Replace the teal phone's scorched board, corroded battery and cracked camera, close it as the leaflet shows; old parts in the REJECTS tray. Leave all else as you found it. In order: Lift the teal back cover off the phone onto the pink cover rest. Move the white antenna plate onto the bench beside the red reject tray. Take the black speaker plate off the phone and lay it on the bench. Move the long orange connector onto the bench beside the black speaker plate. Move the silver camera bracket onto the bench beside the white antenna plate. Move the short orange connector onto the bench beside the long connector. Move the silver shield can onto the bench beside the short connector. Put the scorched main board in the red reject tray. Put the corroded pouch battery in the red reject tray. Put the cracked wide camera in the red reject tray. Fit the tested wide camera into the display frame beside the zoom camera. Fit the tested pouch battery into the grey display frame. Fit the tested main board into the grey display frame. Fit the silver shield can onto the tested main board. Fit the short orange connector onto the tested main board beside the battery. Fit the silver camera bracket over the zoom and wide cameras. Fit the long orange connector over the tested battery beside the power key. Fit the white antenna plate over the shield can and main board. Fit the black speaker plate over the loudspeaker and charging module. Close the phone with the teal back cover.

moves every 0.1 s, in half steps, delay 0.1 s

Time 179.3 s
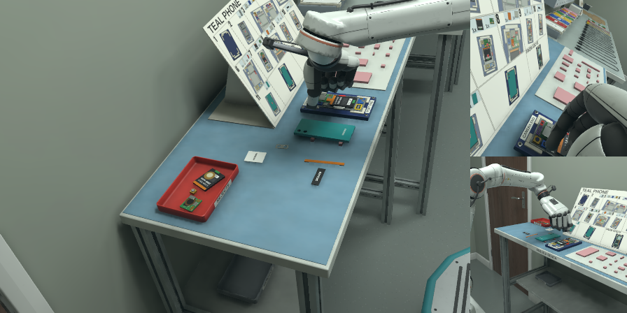C539 R524661496484598508539499592003t524549655i526584657m509562602r486558592l470556582e629599449

R441500421498486501500l500500502
R442500423498486501500m500500503
R443504425498488501500l501499501
R457520443499490503500l501499501
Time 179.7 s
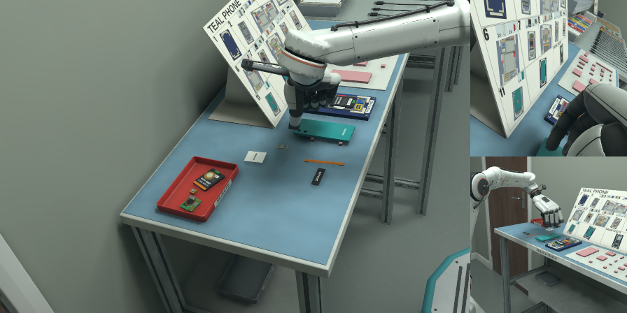C539 R511662479485599506531499595003t524549655i526584657m509562605r486557594l469556584e619603445

R473536464499492503500
R488538483
R498528496
R504514500
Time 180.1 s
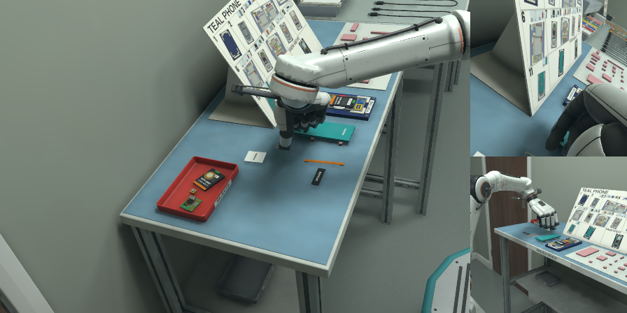C539 R507669474484599505527499596003t524549655i526584657m509562605r486557594l470555584e616605444

hold
hold
hold
R497502503500504500500
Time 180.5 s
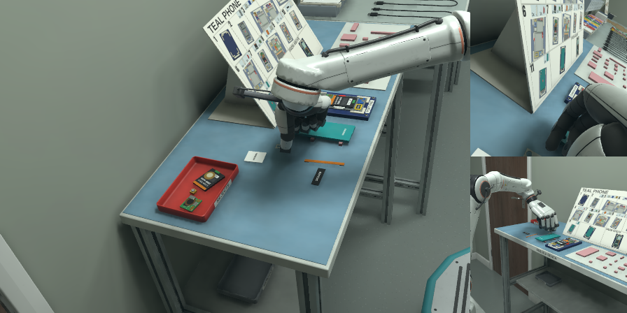C539 R507670474483598505527500596003t524549655i526584657m509562605r486557594l470555584e617604444

R491506504500508500500
R485510505500512500500
R483512505500516500500
R487518506498512501500
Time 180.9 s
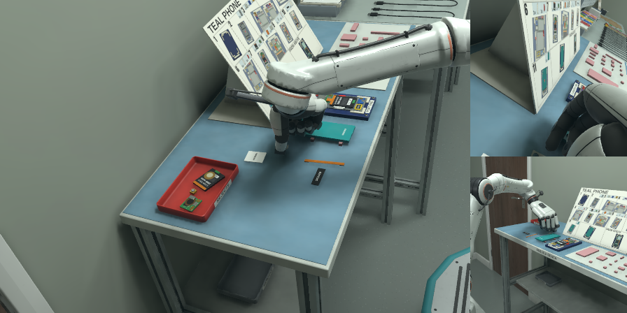C539 R504672475484599507536500593003t524549655i526584657m509562605r486557594l470555584e610608444

R494518505498506501500
R500508504
R503502501
hold
hold
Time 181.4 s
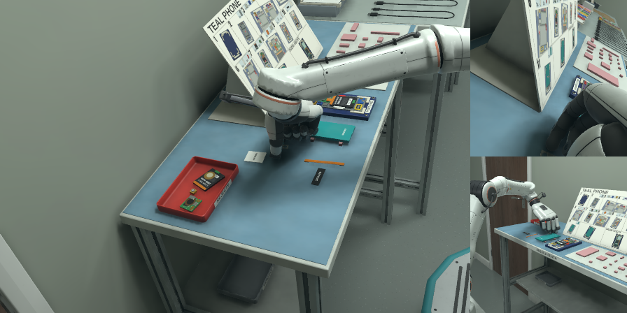C539 R503674476484599506538500592002t524549654i526584657m509562606r486557594l470555584e608610444

R503500501t500504500i500495500
hold
Rt500504500i500495500
R502498499t500499500i500499500
Rt500501499i500497499m500500498r500500499l500500499
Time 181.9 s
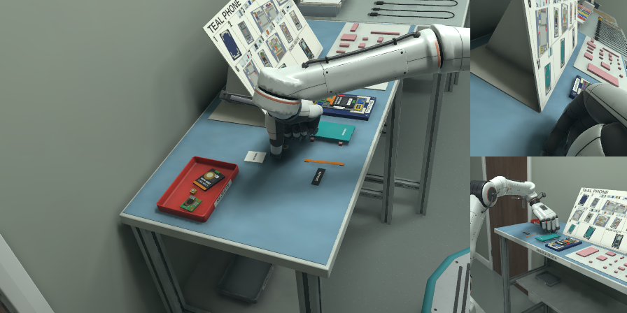C539 R503674476484599506538500592000t524552655i526581657m509562605r486557594l470555584e608610444

Rt501503498i501496497m500499495r500500496l501500496
hold
Rt501504498i501496498m500500495r500500496l501501496
Rm500500495r500500496l501501496
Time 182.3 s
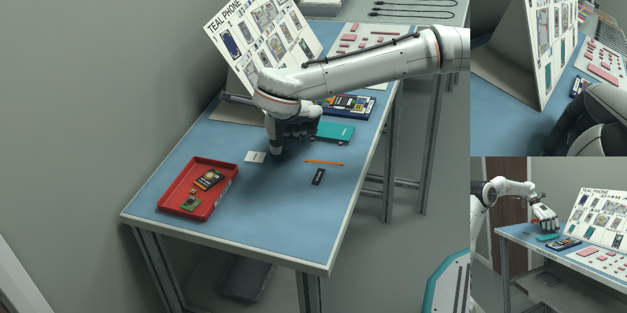C539 R503674475484599506538500592000t525551654i526581656m509561600r486557590l470556580e608610444

Rr500500496
Rt500504499m500500496r500501496l500501497
Rm500500496r500501496l500501497
hold
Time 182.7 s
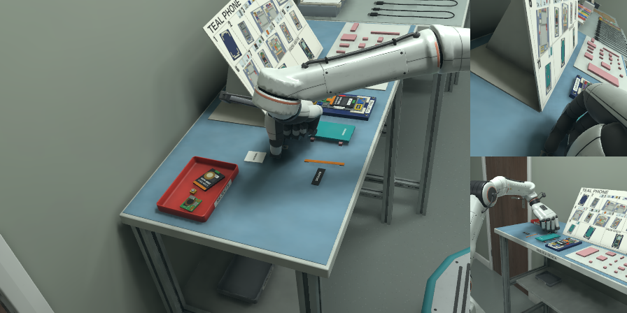C539 R503674475484599506538500592000t524551655i526581657m509562595r486558585l470557576e608610444

Rm500501497r499501497l500501498
hold
R505500502
Rm500501499r500502499
hold
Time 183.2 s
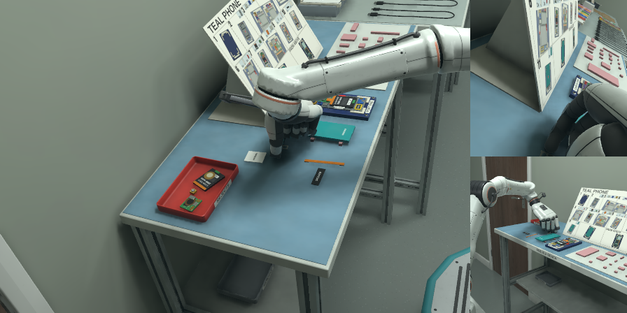C539 R503674475484599506538500592000t525551655i526581657m509563592r486559582l469558574e608610444

hold
R503486501
R503470503
R507448506
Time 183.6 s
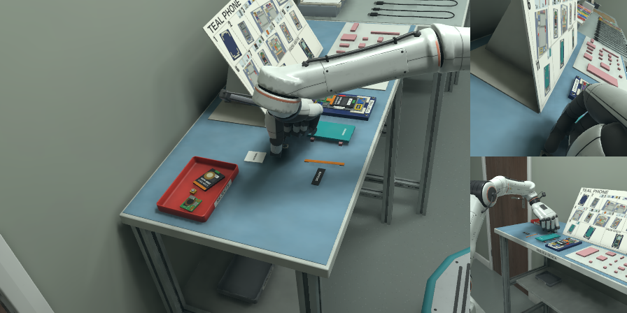C539 R503672476484599506538501592000t524551655i526581657m509563591r486560582l469558574e608610444

R512436517501502502500
R533450544500506500500
R554474572500508500500
R563492583500508500500
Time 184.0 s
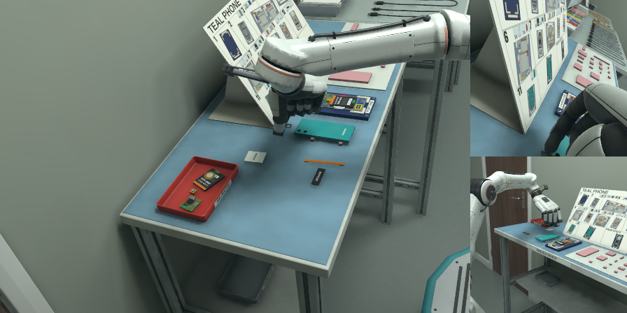C539 R509662485484598507542501591000t524551655i526581657m509563591r486560582l469558574e614606447

R567496586500508500500
R564498585500510500500
R563498583502510499500
R556508571501508497500
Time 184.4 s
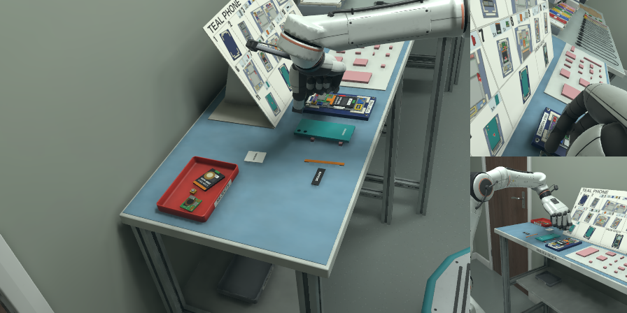C539 R523662503484598507547501588000t524551655i526581657m509563591r486560582l469558574e624601452

R545518557501506497500
R525526532502504499500
R509526511
R502516499
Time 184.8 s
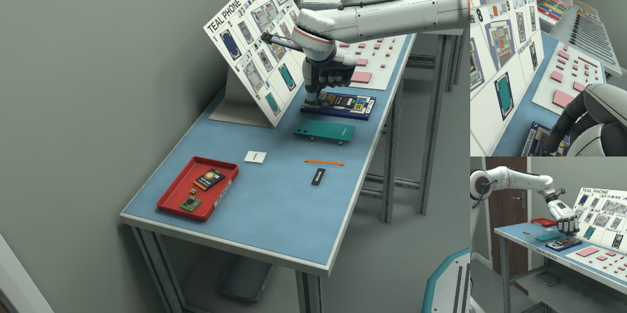C539 R529667511484598508550501587000t524551655i526581657m509563591r486560582l469558574e627600453

hold
hold
hold
R503504501500502500500
R503508501
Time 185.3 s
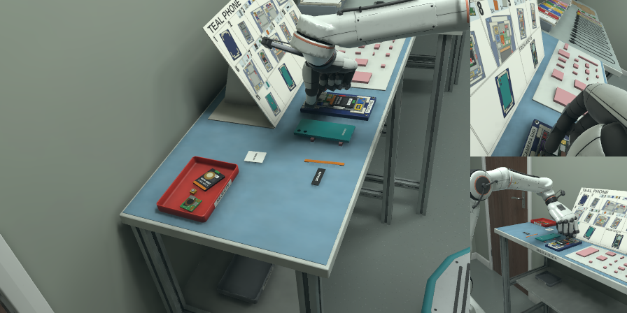C539 R529668511485598508550500587000t524551655i526581657m509563591r486560582l469558574e627600453

hold
hold
hold
Rt501505498i500497499
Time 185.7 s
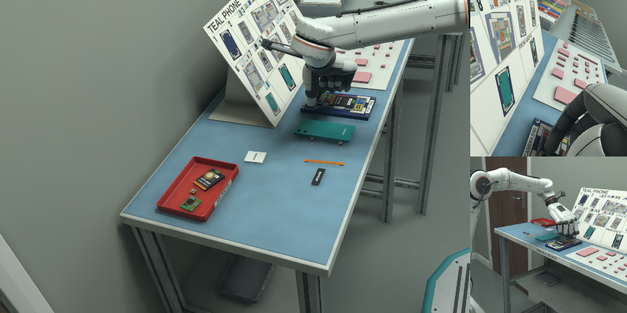C539 R529669511485598508551500586000t524551655i526581657m509563591r486560582l469558574e627600453

Rt501504498i500498499
Rt500501500i500499500
Rt500499500i501500500
Rt499498500i500501500
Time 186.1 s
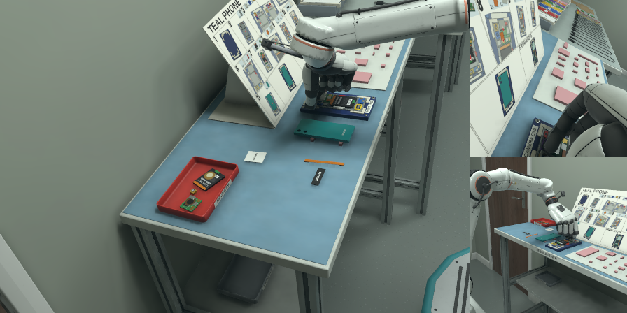C539 R529669511485598508551500586000t525551655i526581657m509563591r486560582l469558574e627600453

Rt500497500i500502500
Rt500498500i499503500m500499505r500499502l500499502
Rm500499508r500500505
Rm500498510r500499506l501498508
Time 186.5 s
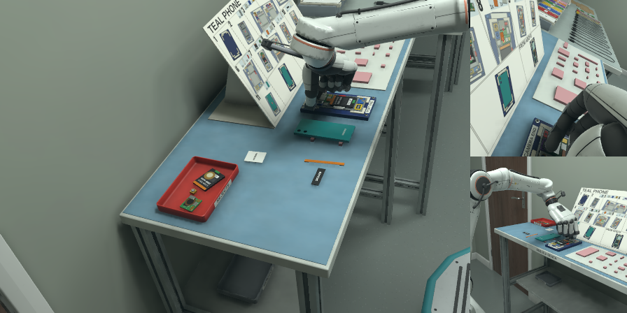C539 R529669511485598508551500586003t524549655i525584657m509562596r486559584l469557576e627600453

Rm500500503r500499504
R503494501m499500503r500500503l500500505
R503492501m499500503r500500503l500500503
R506492499m500500503
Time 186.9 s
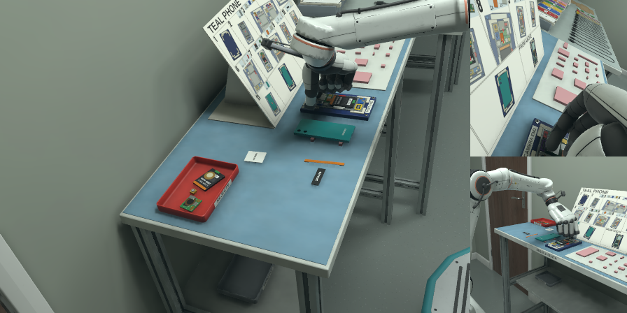C539 R529668511485598508551500586003t524549655i525584657m509561601r486559589l469556582e627600453

R511492495i500500499m500500503r499500503
R509494496m500501503r500499502l501499501
Rr500499502
hold
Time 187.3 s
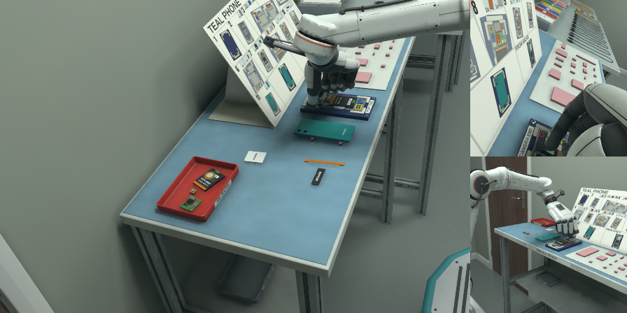C539 R530667511485598508551500586003t524549655i525585656m509562605r486558592l470555584e628600453

Rm500500501r500499502
Rt500503500i500497500
Rt500505499i500495500
Rt500505500
Rt500501499i500499499
Rt501503498i501497498m500500497r500500497l500501498
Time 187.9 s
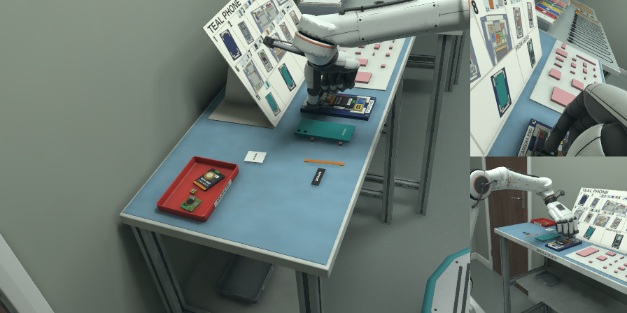C539 R530667511485598508551500586000t524553655i526581657m509562605r486557594l470555584e628600453

Rt500498500i500499500m499500500r499500500l500501500
Rt500501500i500497500m500500499r500500499l500500499
Rt500502499i500497499m500500497r500501497l500501497
Rt500501501i500499501m500500501r500500501l500500501
R501500502500498500500t500501500i500499500r500500501l501500501
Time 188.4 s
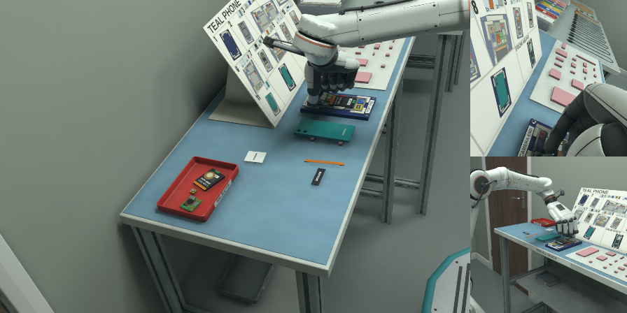C539 R530667511485598508551500586000t525555653i526578656m509561602r486558591l469556582e628600453

R497502503500496500500t500499501i500501501r500500503l500500502
R495504502500494500500r500500501l501500501
R496504502
R498504501500498500500
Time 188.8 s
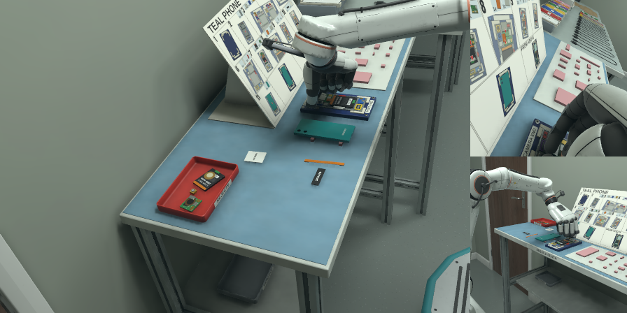C539 R529668511485599508548500588000t525554654i526579657m509561605r486557594l470556584e628600453

R501506502
R503510501
R504512498
R502518499500500500500
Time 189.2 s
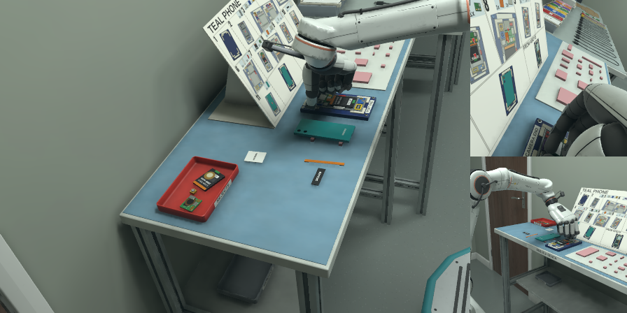C539 R528669511485598508547500588000t525554653i526579656m509561605r486557594l470556585e628600453

R502522499i500499500
Rt500502500i500497499m500501497r500500497l500500498
Rt500505499i500495498m500500495r500500496l501500496
Rr500500496
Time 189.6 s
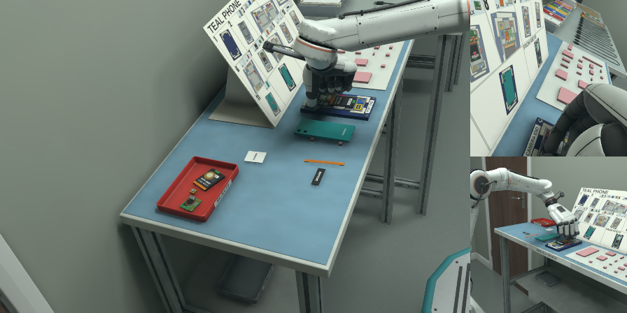C539 R528670511484598509547500588000t525555652i526578655m509562602r486557591l470556583e628600453

Ri501496499m500500495r500500496l501501496
R503514501m500500497l500500498
R503504501t500500502i500500501m500500499r500500499
R502490499t499497502i499503502m500500503r500500503l500500502
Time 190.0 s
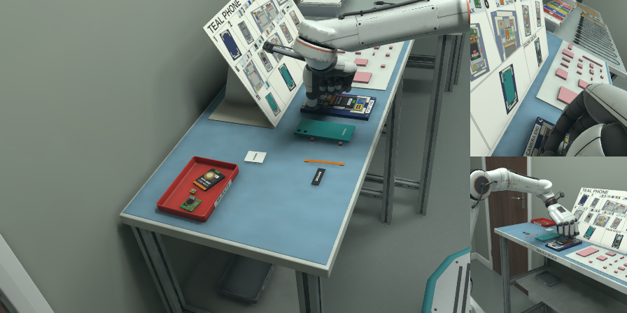C539 R528670511485598508547500588000t526557652i527576654m509562598r486557588l470556579e628600453

R503466492t499495503i499505503m500500507l500500502
R506446480t499495502i499505502m500500507r500500503l500500502
R510454449500498500500m500500503r500500503l500500502
R515478421m500500502r500500503l500500503
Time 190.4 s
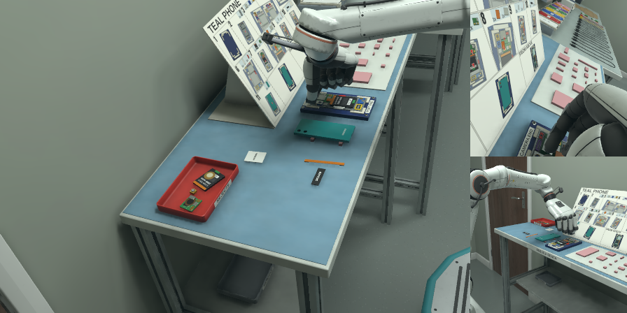C539 R529662506485598508547500588000t525552654i526582657m509561605r486557592l469556582e630599451

R519494404500498500500
R519496400
R519498400500498500500l501499501
R519500400
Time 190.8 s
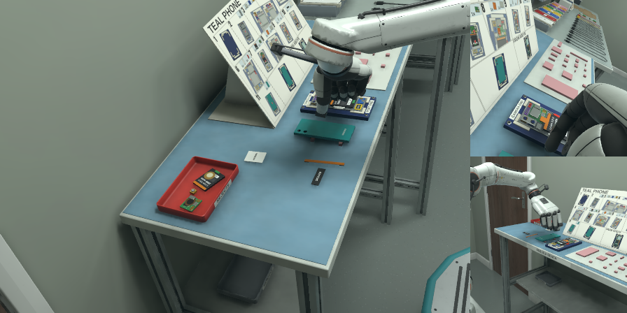C539 R533661484484598509546499589000t524552655i526582657m509561606r486557594l469556584e636597446

R518500402
R518502402497498497500
R520502402
R519504404497498499500
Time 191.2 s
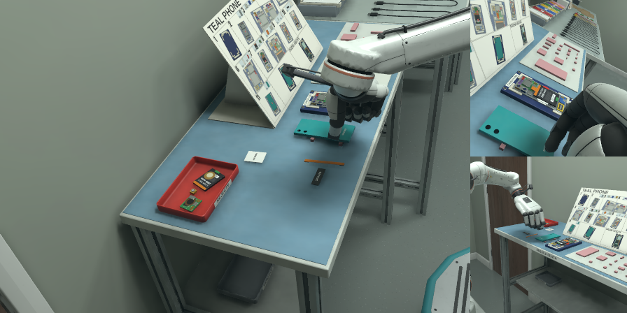C539 R537661463484598509545499589000t524552655i526582657m509561606r486557594l470555585e638596443

R513522431
R509540457
R505542482
R504530494
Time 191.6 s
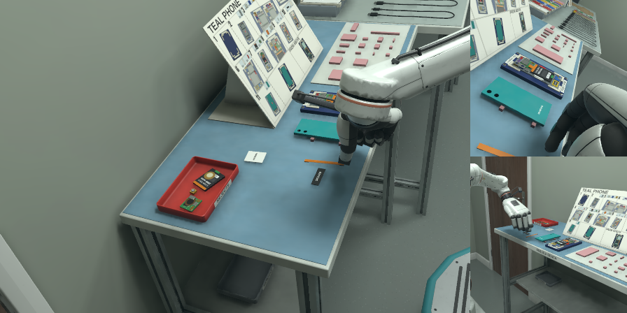C539 R539668452484598509544499590000t524552655i526582657m509561606r486557594l470555585e638597441

R503516501
hold
hold
hold
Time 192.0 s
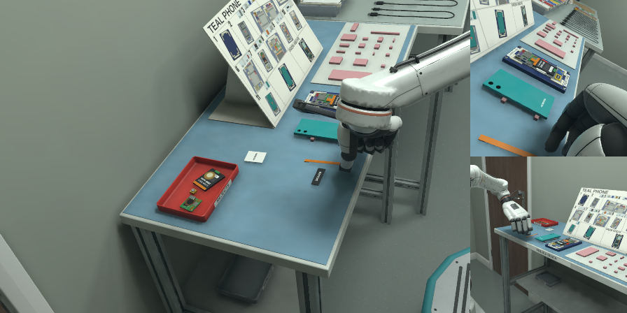C539 R539670452485598508544500590000t524552655i526582657m509561606r486557594l470555585e638597441

R492506506500496500500
R481514511500492500500
R481522511500492500500
R488522508500494500500
R495512504
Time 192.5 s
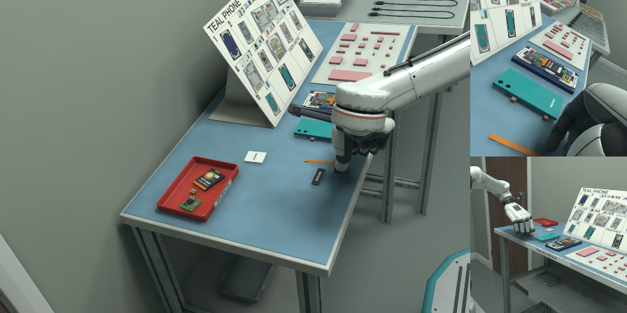C539 R535674453485599507540500592000t524552655i526582657m509561606r486557594l470555585e635597441

R501502502
hold
hold
Rt500504500i500495500
hold
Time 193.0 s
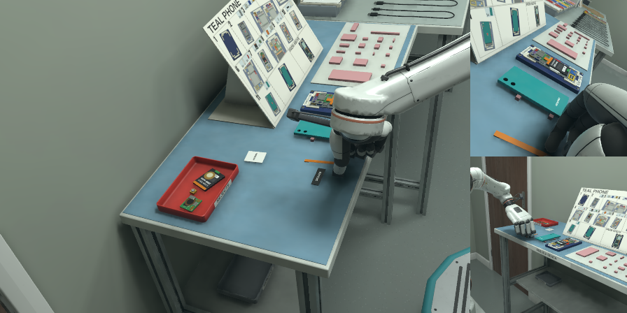C539 R535675453485599507539499592000t524552654i526582657m509561606r486557594l470555585e635597441

Rt500504500i501495500
Rt500504500i501495500
Rt500501499i500498499m500501499l500500499
Rt500503498i500496497m500500496r500501497l500501497
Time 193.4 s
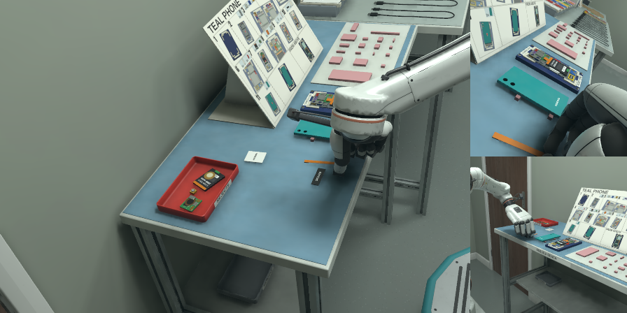C539 R535674453484599507539499592000t525555655i526578658m509561606r486557594l470555585e635597441

Rt501505497i501494496m500499495r500500496l501500496
Rt501505497m500500495r500500496l501501496
Rt501506497m500500495r500500496l501501496
Rm500500495r500500496l501501496
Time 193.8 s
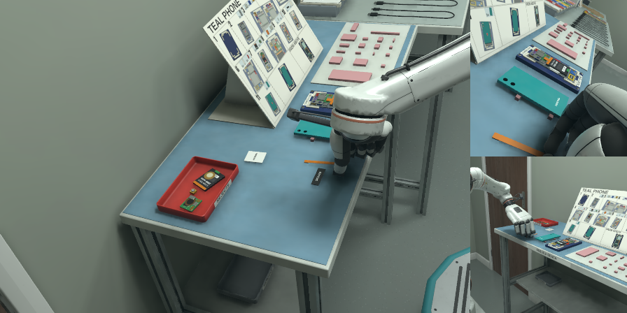C539 R535675453485599507539499592000t524555654i526578657m509561600r486557590l470556580e635597441

Rm500500496r499500496
Rm500500496r499501496l500501497
Rm500500496r499501496l500501497
Rm500500496r500501496l500501497
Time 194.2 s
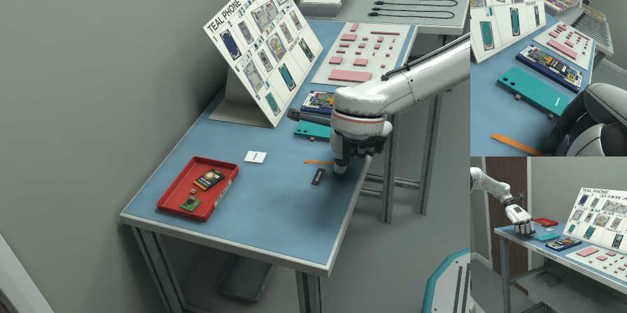C539 R535675453485599507539499592000t524555654i526578657m509562595r486557585l470557576e635597441

Rm500501496r500501496l500501497
R501492502
R501482502
R502464504m500502499r500502499l500501499
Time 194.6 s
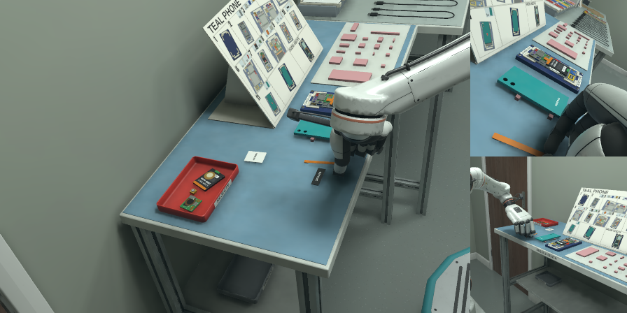C539 R535674453485599507539499592000t524555654i526578657m509562590r486558581l469559573e635597441

R504444505t501505498i501495497
R511440524t500503499i500496498r499502499
R523456556500502500500t501504498m500500501r499501500l501500501
R534476581500504500500i501495498
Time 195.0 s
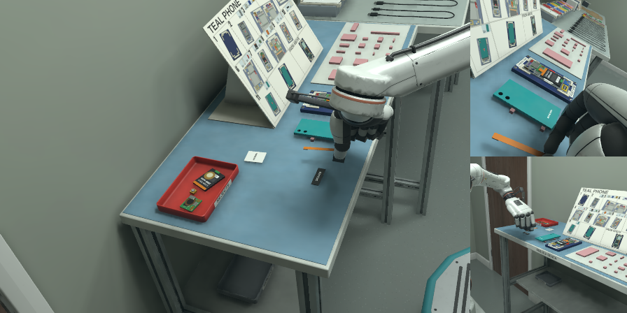C539 R536663457484599507539500592000t524555655i526578657m509564589r486560580l469560572e639596442

R539488592500506500500t501505497r500501500
R537496593500506500500t501506497i501494497m500500499
R537500593502506499500r500501499l500500499
R539500592502506499500
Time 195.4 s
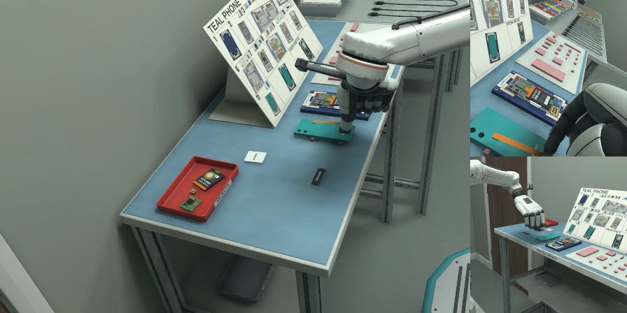C539 R543661477484599506543501590000t525555655i526578657m509564590r486561580l469560573e648595446

R540500594503506501500
R538500595503506501500
R537498593502506499500
R536506585502506499500
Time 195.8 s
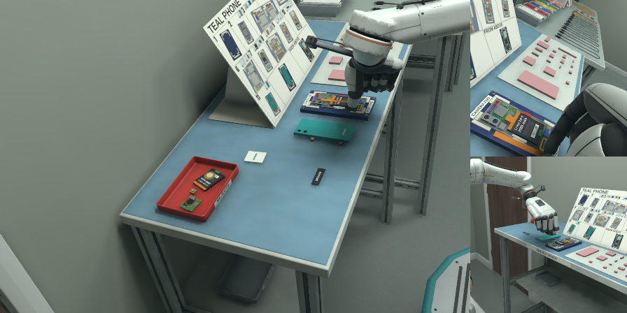C539 R552661497484599507546501589000t525555655i526578657m510564589r486561579l469560572e653594447

R527520567
R518530540504502498500
R508530518
R503522503
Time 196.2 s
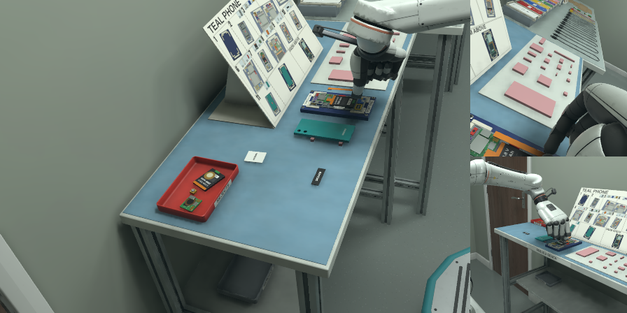C539 R557666510485599507548501588000t525555655i526578657m510564589r486561579l469560572e654594448

Rt500505498i501495497
Rt500503499i500496498l501500501
R500500500i500497498m500499503r500499502l501499502
R500500500m500499504r500499503l501499503
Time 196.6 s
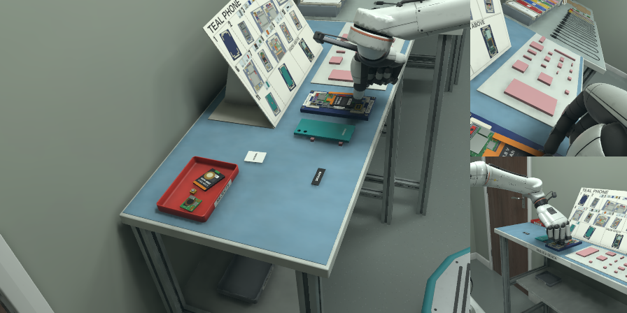C539 R557668510485599508548500588000t524554655i526578657m510564589r486561580l469560572e654594448

Rm500499504r500499503l501499503
Rm500500503r500499502l501499502
R500498500
hold
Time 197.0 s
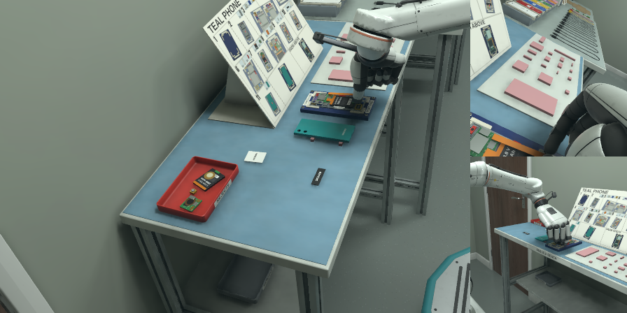C539 R556667510485599509548500588000t524554655i526578657m510563594r486559583l469558576e653594448

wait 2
R502504499502502504500
R503506501503504507500
R503508501503504507500
R503508501502504505500
